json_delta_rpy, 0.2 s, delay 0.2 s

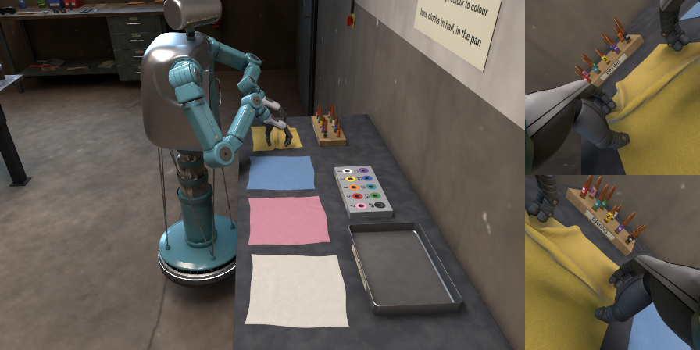R 403 -101 21, 0 0 -100, 100 0 0, 55, tips 15 12 125, 21 82 125, 4 82 125. L 396 86 25, 7 0 -100, -100 0 -7, 55, tips 15 -12 124, 21 -82 125, 4 -82 125. Base. Camera 322 -1702 846, 1 85 -52, 100 -2 -3

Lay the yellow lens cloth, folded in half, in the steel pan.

{"right": {"position": {"x": -0.2, "y": 0.0, "z": -0.6}, "middle": {"middle_x": 0.9, "middle_y": -1.1, "middle_z": -0.1}}, "left": {"position": {"x": -0.1, "y": 0.0, "z": -1.0}, "grip": 0.57, "thumb": {"thumb_x": 0.9, "thumb_y": 0.5, "thumb_z": -0.7}}}
